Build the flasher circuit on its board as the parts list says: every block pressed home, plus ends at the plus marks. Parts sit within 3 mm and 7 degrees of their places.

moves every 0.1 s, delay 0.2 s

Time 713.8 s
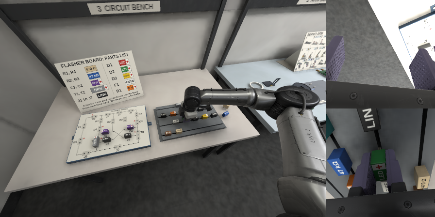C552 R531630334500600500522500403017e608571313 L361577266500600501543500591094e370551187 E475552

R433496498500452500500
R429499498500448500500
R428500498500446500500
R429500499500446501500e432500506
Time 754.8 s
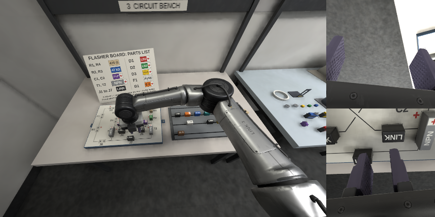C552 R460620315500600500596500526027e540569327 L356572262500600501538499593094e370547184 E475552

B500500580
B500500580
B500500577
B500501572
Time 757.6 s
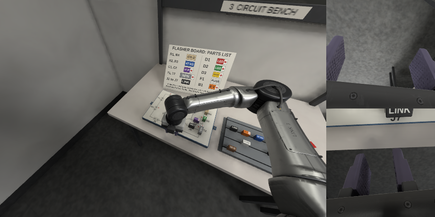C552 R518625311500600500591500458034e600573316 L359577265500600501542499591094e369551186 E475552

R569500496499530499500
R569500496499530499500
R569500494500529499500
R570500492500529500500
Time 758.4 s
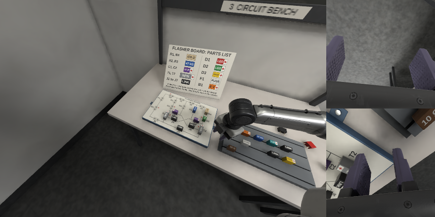C552 R576625306499600500528501404034e650573271 L359577265500600501542499591094e369551186 E475552

R567501481500529499500
R565501478500529500500
R563500475500529500500e507500424
R561500474500527500500e500501431
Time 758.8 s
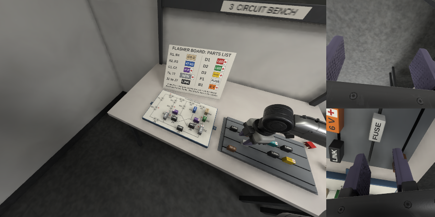C552 R600625299500600500492500400034e658574247 L359577265500600501542499591094e369551186 E475552

R554502477500521499500e497500441
R545504481500513499500e495499456
R531506488500506499500e496499472
R518507493e497501486
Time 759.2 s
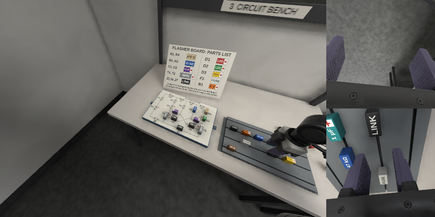C552 R624625289500600500459500409034e660573218 L359576265500600501542499591094e369551187 E475552

R508505497500501500500
hold
hold
hold
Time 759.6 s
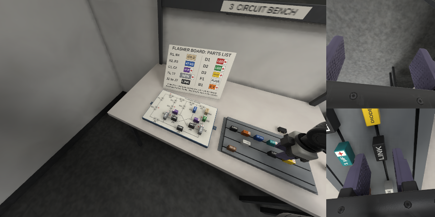C552 R631628287500600500455500411034e658574210 L359577265500600501542500591094e369551186 E475552

R499507501
R499514501500500500494
R499520501
R500520500
R500516500
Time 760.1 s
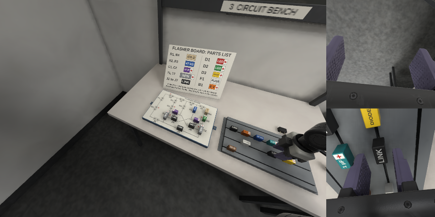C552 R631631287500600500455500411034e658574211 L359577265500600501542500591094e369551186 E475552

R500510500e500503502
R500505500e500503500
R500502500500500500472e500503499
hold
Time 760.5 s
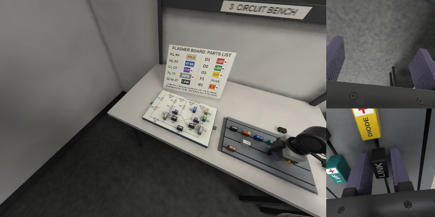C552 R631638287500600500455500411028e659575212 L359577265500600501542500591094e369551186 E475552

hold
hold
R500499500
R500493500
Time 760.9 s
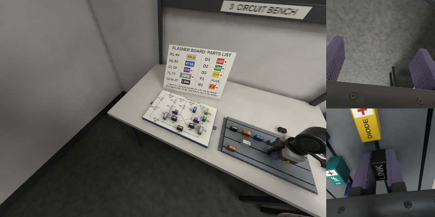C552 R631638287500600500455500411017e659575212 L359577265500600501542500591094e369551186 E475552

R499485501
R493473507
R485466516e503498520
R471473531e505500544
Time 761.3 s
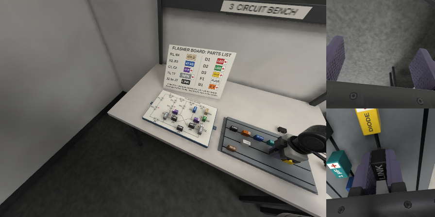C552 R630632288500600500455500411017e659574212 L359577265500600501542500591094e369551186 E475552

R458486543e504502565
R451495550e500500577
R450498551500500500500e493500579
R450500550e486500578
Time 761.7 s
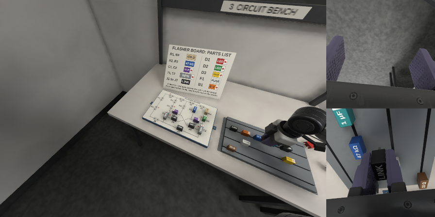C552 R614624304500600500455500411017e660574236 L359577265500600501542500591094e369551187 E475552

R450500549
R450501549
R450501550
R451500550
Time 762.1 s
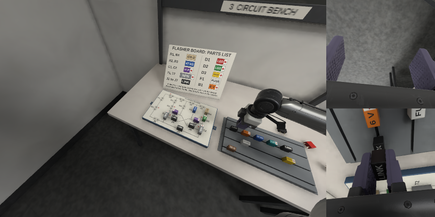C552 R596624321500600500455500411017e655574260 L359577265500600501542500591094e369551186 E475552

R451499550
R451500549
R451500549e453498551
R451500550e450497547
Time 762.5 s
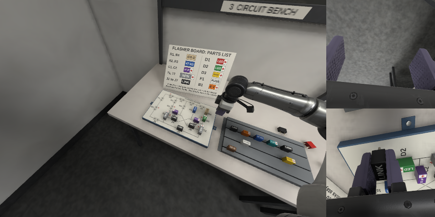C552 R573624344500600499455499411017e635573292 L359577265500600501542500591094e369551186 E475552

R452501550e448498542
R458508543e450502534
R466512535501499500500
R481516521
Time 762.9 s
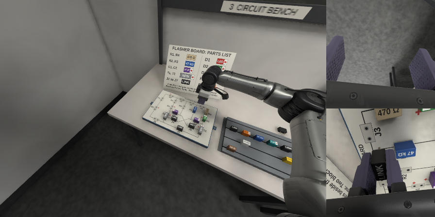C552 R555625362500600499455499411017e619573306 L359577265500600501542500591094e369551186 E475552

R493516510
R500510503
hold
hold
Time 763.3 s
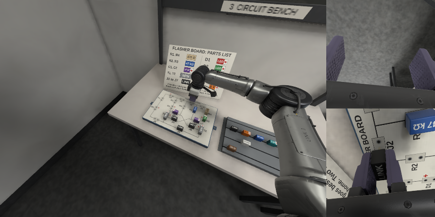C552 R548631370500600500456500410017e606575314 L359577265500600501542500591094e369551186 E475552

hold
R501502500
R501504500
R501506500
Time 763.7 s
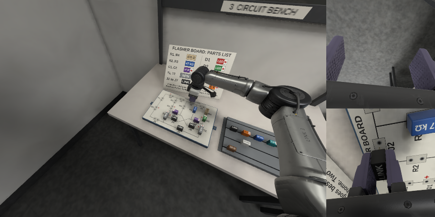C552 R547631370500600500456500410017e606575314 L359577265500600501542500591094e369551186 E475552

R500506500
R500506500
R500506500
R500506500
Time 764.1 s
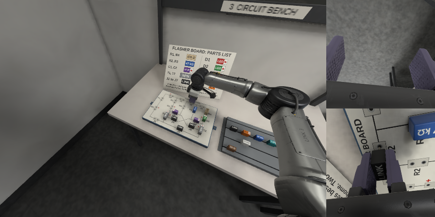C552 R548633370500600500456500410017e606576314 L359577265500600501542500591094e369551186 E475552

R500506500
R500506500
R500506500
R500506500
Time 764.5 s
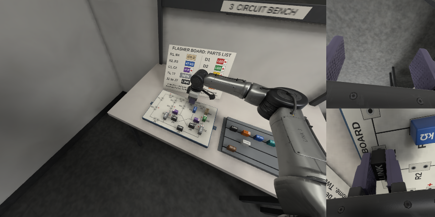C552 R548636370500600500456500410017e606577314 L359577265500600501542500591094e369551186 E475552

R500506500
R500508500
R500510500
R500513500
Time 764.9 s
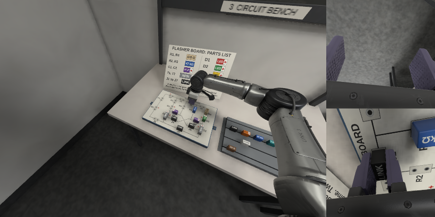C552 R548637370500600500456500410017e605578314 L359577265500600501542499591094e369551186 E475552

R500513500
hold
R499500500500500500500
hold
hold
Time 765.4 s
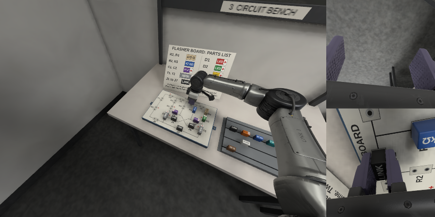C552 R547637370500600500456500410017e605578314 L359577265500600501542499591094e369551186 E475552

hold
hold
hold
R500500500500500500510
hold
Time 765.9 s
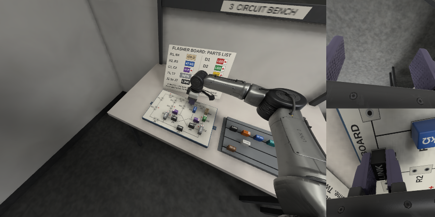C552 R548637370500600500456500410017e606578314 L359577265500600501542499591094e369551186 E475552

hold
hold
hold
hold
R500496500
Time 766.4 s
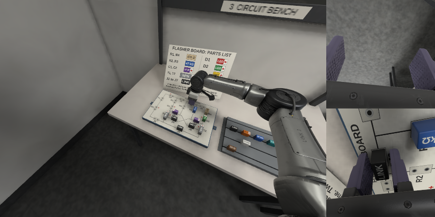C552 R548637370500600500456500410027e606578314 L359577265500600501542500591094e369551186 E475552

R500489500
R505480497
R516472489
R532473477500500500507
R547484465
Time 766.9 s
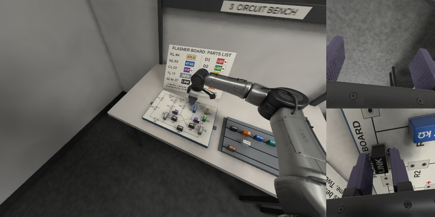C552 R549631369500600500456500410027e610575312 L359577265500600501542500591094e369551186 E475552

R556495458
R560500455
R560501455
R560501455
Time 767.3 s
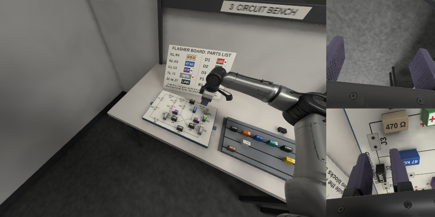C552 R565625357500600501456501410028e625574301 L359577265500600501542499591094e369551186 E475552

R559500456
R559500455
R559501455e532499436 Le500500499
R559501456
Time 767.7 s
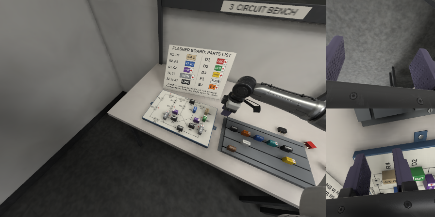C552 R590625339500600501456501410034e646573279 L359577265500600501542499591094e369551186 E475552

R559500456
R559500456e516498432
R559500456e511499433
R559500456e505500435
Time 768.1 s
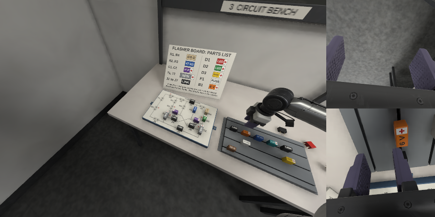C552 R618625318500600501456500410034e659572244 L359577265500600501542499591094e369551186 E475552

R556501458e500499440
R550502462e497499450
R540504470e496499463
R526507481e497500478
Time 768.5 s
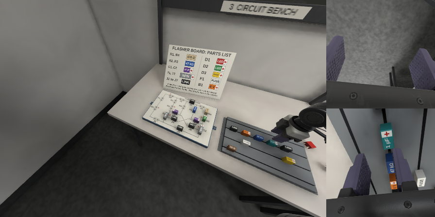C552 R639625303500600500456500410034e660572224 L359577265500600501542499591094e369551186 E475552

R513507491
R504504497
hold
hold
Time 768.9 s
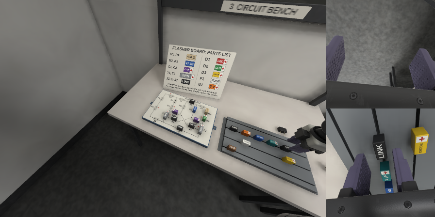C552 R651628294500600500456500410034e659572213 L359577265500600501542499591094e369551186 E475552

R500507501500501499500
R500514501500501500494
R499519501500501500500
R499520500
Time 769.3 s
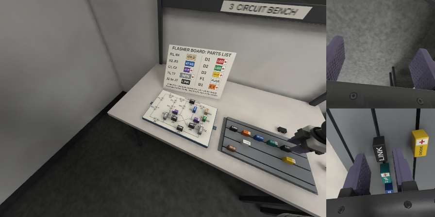C552 R651630294500600500455500411034e659572213 L359577265500600501542500591094e369551186 E475552

R500517500e500506503
R501511500
R500505500
R500502500500500500472
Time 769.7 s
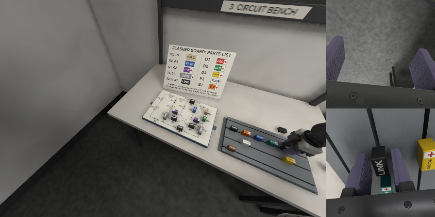C552 R651637294500600500455500411028e659574214 L359577265500600501542500591094e369551186 E475552

hold
hold
hold
R500499500
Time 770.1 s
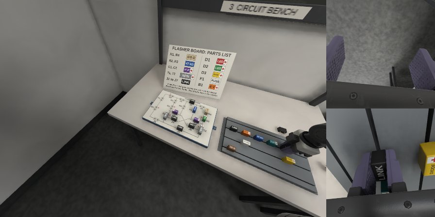C552 R651638294500600500455500411018e659574214 L359577265500600501542500591094e369551186 E475552

R500493500
R499486501
R494475505
R485467512e502496510
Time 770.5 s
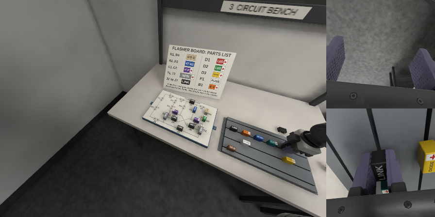C552 R651635294500600500455500411017e659574214 L359577265500600501542500591094e369551186 E475552

R470472524e504498526
R456484535e504500544
R448494542e502501556
R446498543e499502560
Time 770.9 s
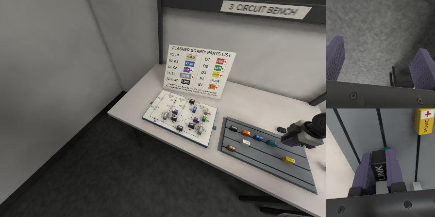C552 R642625300500600500454500411017e660572219 L359577265500600501542500591094e369551187 E475552

R446500542e494501562
R447500541e490501563
R447500542
R447500542
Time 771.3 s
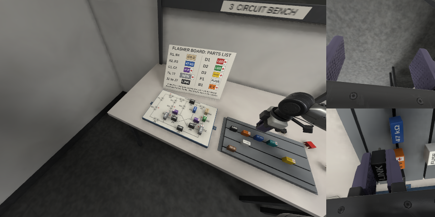C552 R617624320500600500454500411017e658573249 L359577265500600501542500591094e369551186 E475552

R447500542500499500500
R447500542
R447501542
R447500542
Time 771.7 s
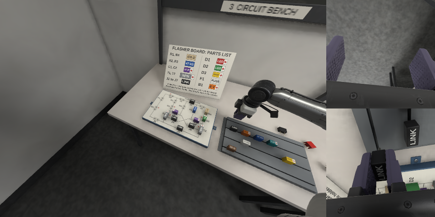C552 R595624337501600499455500411017e648573275 L359577265500600501542500591094e369551186 E475552

R447500541e460499551
R449502540e457498547
R456509535e460500538
R466516527
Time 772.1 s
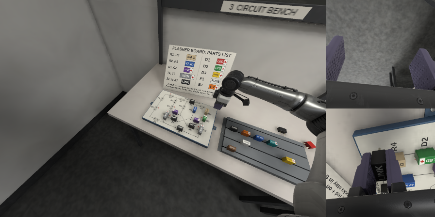C552 R573625354500600499455500411017e631573297 L359577265500600501542500591094e369551186 E475552

R481518516
R493516507
R500510501
hold
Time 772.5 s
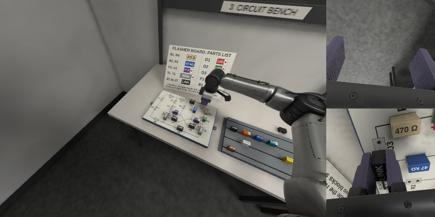C552 R564634365500600500454500411017e621578307 L359579270500600501543500590094e368554191 E475552

hold
hold
hold
R501502500
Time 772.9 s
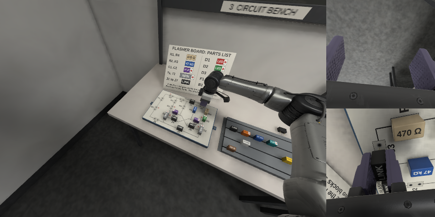C552 R563632362500600500455500411017e621576305 L359577265500600501542500591094e369551186 E475552

R500505500
R500507500
R500506500
R500506500
